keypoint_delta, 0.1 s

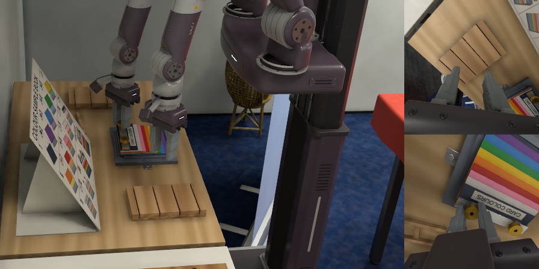R -152 937 1716, 0 100 0, 74 0 -67, 23. L -21 829 1391, 1 100 0, -77 1 63, 40. Base. Camera 996, 4 49 87, 100 -9 0

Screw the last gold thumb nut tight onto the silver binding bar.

R501501501487500509512500493 L500500501 B500500500
